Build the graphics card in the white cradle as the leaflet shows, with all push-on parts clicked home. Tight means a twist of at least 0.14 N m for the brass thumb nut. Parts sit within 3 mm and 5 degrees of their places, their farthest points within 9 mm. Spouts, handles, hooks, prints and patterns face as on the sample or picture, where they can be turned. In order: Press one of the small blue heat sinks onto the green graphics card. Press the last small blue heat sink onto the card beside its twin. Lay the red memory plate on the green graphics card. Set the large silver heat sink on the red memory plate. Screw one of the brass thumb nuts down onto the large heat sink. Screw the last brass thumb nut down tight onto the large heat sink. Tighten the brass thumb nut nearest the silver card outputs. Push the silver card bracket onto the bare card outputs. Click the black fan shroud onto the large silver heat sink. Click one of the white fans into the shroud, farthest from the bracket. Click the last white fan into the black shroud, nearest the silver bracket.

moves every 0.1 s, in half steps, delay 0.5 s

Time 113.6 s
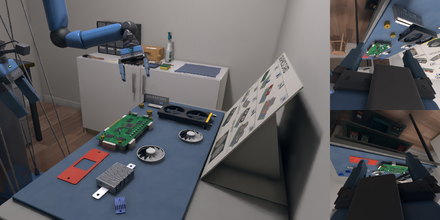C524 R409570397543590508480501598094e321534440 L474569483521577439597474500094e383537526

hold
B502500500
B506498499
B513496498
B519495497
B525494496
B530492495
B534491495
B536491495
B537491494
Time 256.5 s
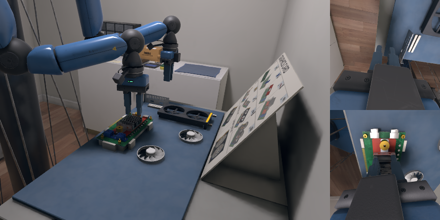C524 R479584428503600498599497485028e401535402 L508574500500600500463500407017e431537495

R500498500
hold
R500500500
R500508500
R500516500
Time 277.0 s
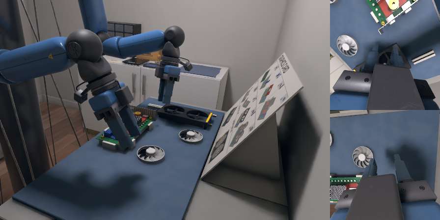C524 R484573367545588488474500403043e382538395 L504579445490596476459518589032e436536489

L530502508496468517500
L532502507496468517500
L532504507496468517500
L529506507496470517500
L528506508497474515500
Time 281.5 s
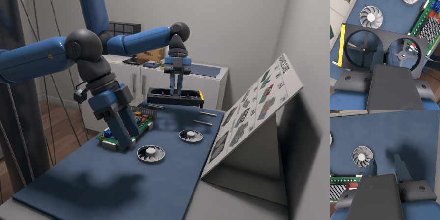C524 R484573367545588488474500403043e382538395 L511571440502587451400500496014e433537491

L459498472500464500500
L459500472498464501500
L456500472498462501500
L456500472500462500500
L457500473500462500500
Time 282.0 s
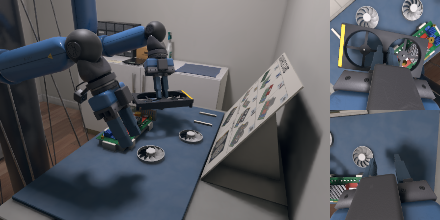C524 R484573367545588488474500403043e382538395 L501571433518587454407500464014e421538495

L457500473498462501500
L457502473498462501500
L457504473500464500500
L461510475500466500500
L468516480498472501500
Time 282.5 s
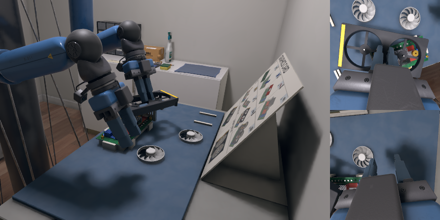C524 R484573367545588488474500403043e382538395 L489571425533587464426500433014e415537502

L477528488498482501500
L488538495500490503500
L496530498
L500516500500500500500
L500506500
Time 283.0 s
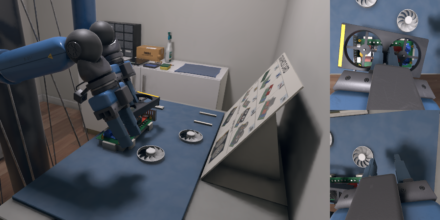C524 R484573367545588488474500403043e382538395 L477572418544587477454501411014e419537502

hold
hold
L501504504
L502510506500498500500
L502512506
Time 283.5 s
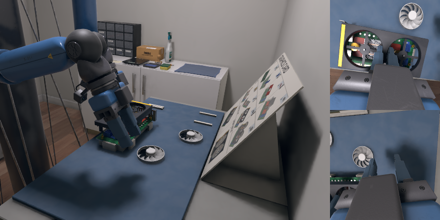C524 R484573367545588488474500403043e382538395 L474580416545587481462500407014e420537501

L501510502
L500508500
L500510500
L498514501
L498516501
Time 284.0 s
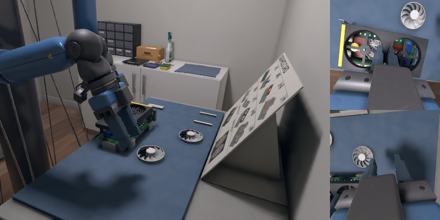C524 R484573367545588488474500403043e382538395 L475581416545587482463500407014e419537502

L500516500
L500518500
hold
hold
L500524500
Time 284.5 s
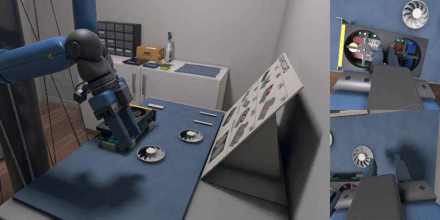C524 R484573367546588488474500403043e382538395 L475584417546587482463500407014e419537502

L498530501
L498534501
L498538501
L500538500
hold
hold
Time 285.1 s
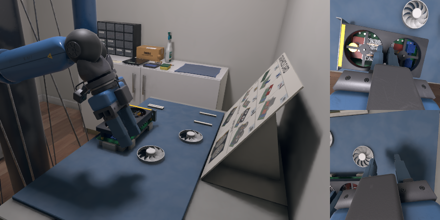C524 R484573368546588488474500403043e382538395 L475584417546587481463500407014e419537502

L500528500
L498518501
L498510501
L500502500501500502514
hold
L499502498500500500500
hold
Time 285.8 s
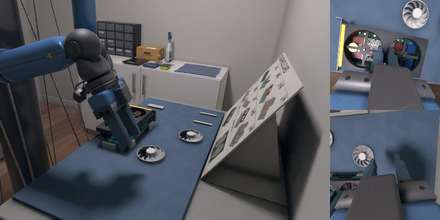C524 R484573368546588488474500403043e382538395 L475584417546587481463500407014e419537501

hold
L501500502
hold
hold
hold
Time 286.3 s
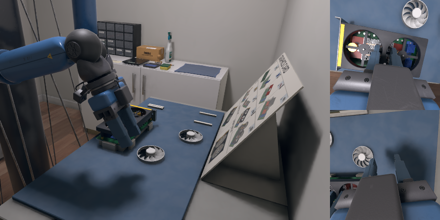C524 R484573367546588488474500403043e382538395 L474584416546587482463500407028e419537502

R506506511 L501490502
R515514521 L505478503
R523522533 L519468513500502500500
R529530544500500497500 L537462526500502500516
R533534553 L561468543501504502500
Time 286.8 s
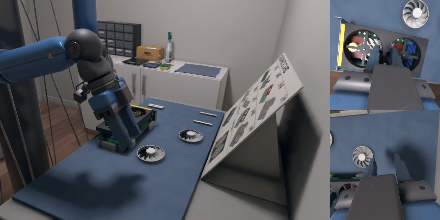C524 R484573367545588488474500403043e382538395 L475584417546587482463500407028e419537502

R536536556 L579478554501506502500
R531530550 L587488561501506502500
R524524538500500497500 L589494564501506502500
R516516526 L587494561500506500500
R510510515 L581494557500504500500
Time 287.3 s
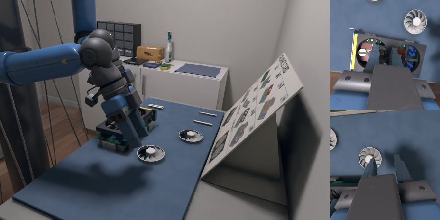C524 R490579376546588488474500403043e384538394 L481577421545587481461500408028e418537502

L569496549502504499500
R501500502 L555498538
L537498526502502499500
L521498516
L511498507500500500500
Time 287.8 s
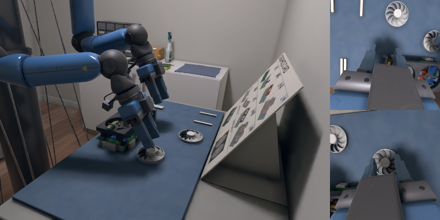C524 R497586386547587488474500403043e389537395 L504574437542588478456499410044e417537499

hold
hold
hold
hold
R500510500
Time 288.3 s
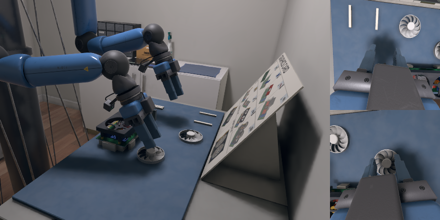C524 R497586387547587488474500403043e389537395 L516573445542588478454500411044e422538495

R500522500
R500528500
R500530500
R500524500
R500514500
R500504500
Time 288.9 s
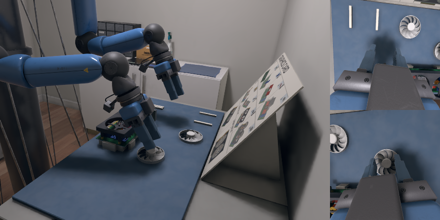C524 R497588387547587488474500403043e389537395 L516573445542588478454500411044e422538494

hold
R498500501500500500460
R498500501500500500460
R500500500500500500460
R500500500500500500460
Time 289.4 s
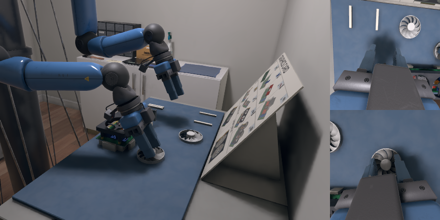C524 R497594387547587488474500403043e390537395 L516573445542588478454500411044e422538495

R499500498
hold
hold
hold
hold
hold
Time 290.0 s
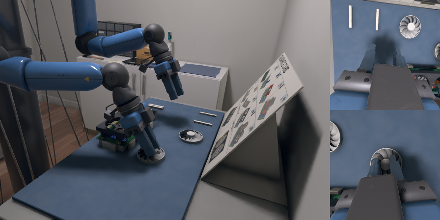C524 R497594387547587488474500403026e390537395 L516573445542588478454500411044e422538495

R500488500
R500474500
R497454503
R492438506500496500500
R477426519500490500500
R457426533500484500500
R435448547498476501500
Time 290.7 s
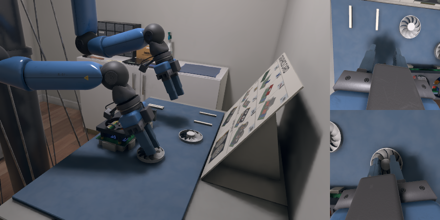C524 R497592387547587488474500403025e389537395 L516573445542588478454500411044e422538495

R422474557500470500500
R427494556500472500500
R436506548500476500500
R451512538500480500500
R466516525501486502500
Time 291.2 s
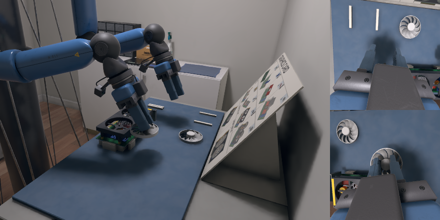C524 R490574392549587492483500401025e384538395 L516573445542588478454500411044e422538494

R482516513501492502500
R494512505
hold
hold
hold
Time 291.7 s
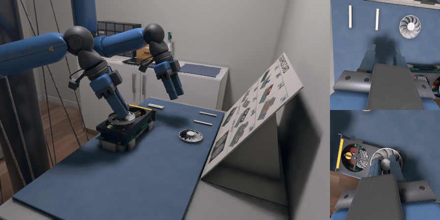C524 R473574405549587503506500400025e367537393 L516573445542588478454500411044e422538495

R498506501
R498512501
R498512501
R500512500
R500512500
R500510500
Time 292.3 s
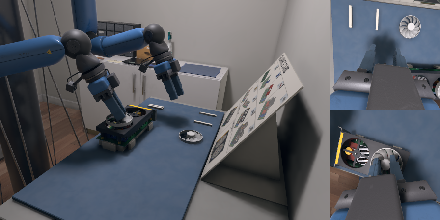C524 R472576406549587504508500400025e365536393 L516573445542588478454500411044e422538494

R500512500
R500516500
R498516501
R500518500
R500520500
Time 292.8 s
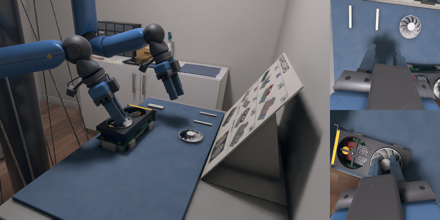C524 R471580406549587504508500400025e364536392 L516573445542588478454500411044e422538495

hold
L503502500
hold
R500518500
R500514500
R499508498
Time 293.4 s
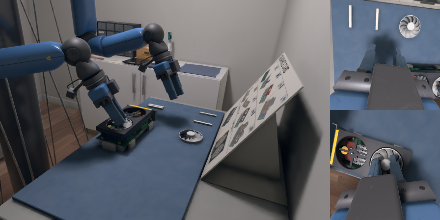C524 R471581406549587504508500400025e364536392 L516573445542588478454500411044e422538494

R499504498
R499500498498500501517
hold
hold
hold
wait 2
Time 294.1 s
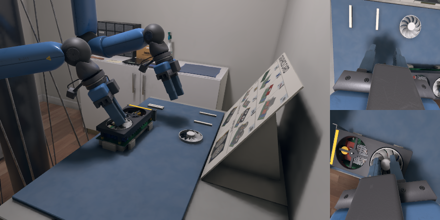C524 R472581406549587505508501400025e364536392 L516573446542588478454500411044e422538495

hold
hold
R500490500 L504504489
R497480497 L509510474
R494470484500506500500 L516516460
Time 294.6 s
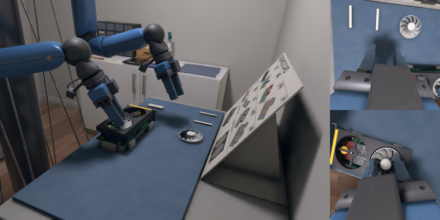C524 R471581406549587504508500400042e364536392 L516573445542588478454500411044e422538495

R489466465501512502500 L522520448499500498500
R480474439500518503500 L526526437
R473484418500522503500 L528530427497500497500
R471494415500524503500 L528528427
R473500421498524501500 L526526434500500497500
R478502435500520500500 L523520447500500497500
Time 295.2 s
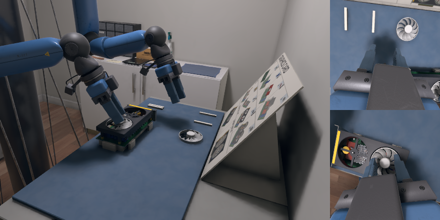C524 R471577405549587503507500400042e363536393 L518575440542588478454500411044e426538493

R484500453500516500500 L516516460
R490500469498510501500 L511510473
R493500482498506501500 L507506484499500498500
R496500493 L502504493
L500500497
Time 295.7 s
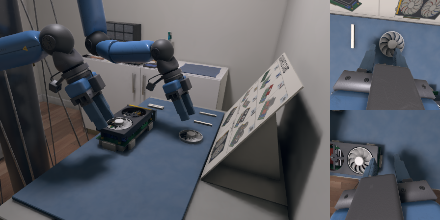C524 R464573385547588494487500401042e358535398 L526583422544587478454500411044e437536483

hold
hold
L500510500
L501520502
L501528502
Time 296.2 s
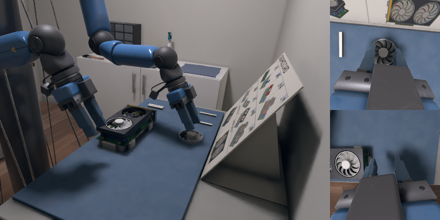C524 R461573377546588490478500402042e357534400 L529586415545587477454500411044e441534479

L501530502
L500522500
R500500500 L500512500
hold
hold
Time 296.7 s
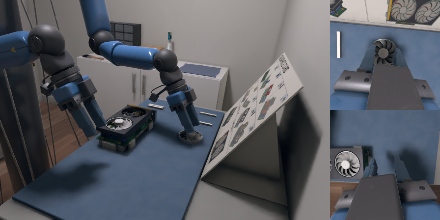C524 R461573377546588490478500402042e357534400 L529589415545586477454500411044e441534479

L500500500498500501460
L500500500498500501460
L500500500500500500460
hold
L500498500500500500461
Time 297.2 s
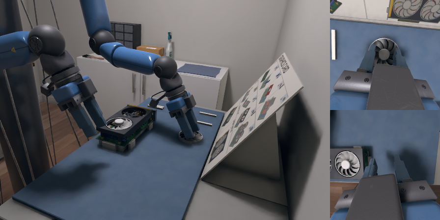C524 R461573377546588490478500402042e357534400 L529594415545586477454500411044e441534479

hold
hold
hold
hold
hold
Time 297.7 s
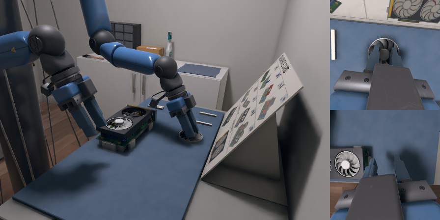C524 R461573377546588490478500402042e357534400 L529594415544587477454500411026e441534479

hold
L500490500
L498478501
L490462503
L475450505
L452446511
L429448518500502500500
L414456522
L407464523
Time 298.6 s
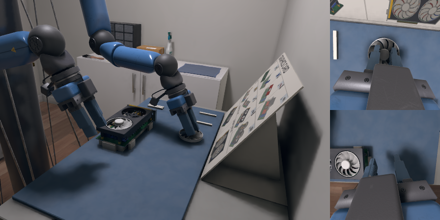C524 R461573377546588490478500402042e357534400 L529591415544587477454500411026e441534479

L405470524
L405474524500502500500
L409480521
L417486519
L430496516
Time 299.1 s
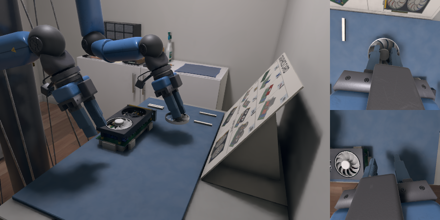C524 R461573377546588490478500402042e358534400 L514578418544586476453500412026e430537487

L446508514
L464520509
L478528505
L490524501
L497516500
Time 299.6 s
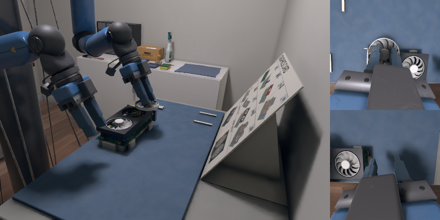C524 R461573377546588490478500402042e357534400 L489571425545586476453500412026e417537502

hold
hold
hold
L501504502
L501510502
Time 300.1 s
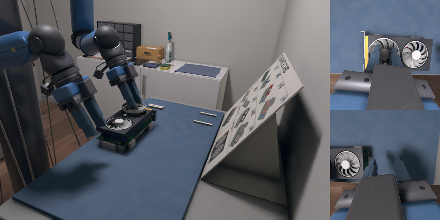C524 R461573377546588490478500402042e357534400 L480576427544586476452500412026e413536509

L500512500
L500512500
L500510500
L500510500
L500514500
L500516500
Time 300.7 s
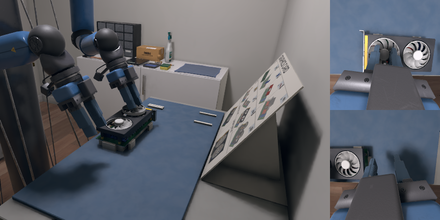C524 R461573377546588490478500402042e357534400 L480577427544586476452500412026e413536509

L498516501
L500518500
L500518500
hold
hold
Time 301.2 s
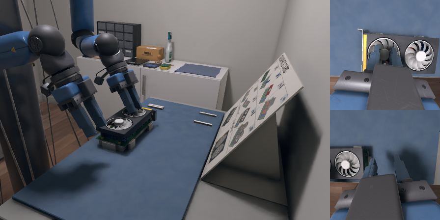C524 R461573377546588490478500402042e357534400 L480581427544586476452500412026e413536509

L500514500
L498508501
L498504501
L498500501501502502516
hold
L498500501500500500500
hold
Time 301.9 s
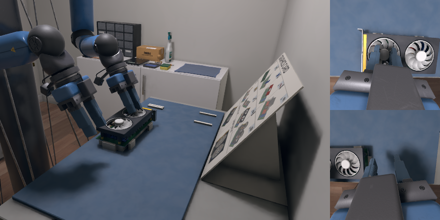C524 R461573377546588490478500402042e357534400 L480581427545586475453500412026e413536509

hold
hold
L500490500
L503480503
L508470516
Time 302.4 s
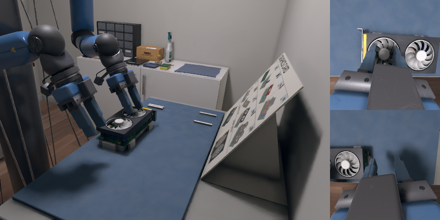C524 R461573377546588490478500402042e358534400 L480581427544586476452500412042e413536510

L515466534501500502500
L526474556
L534484576501502502500
L535494580503502503500
L533500574
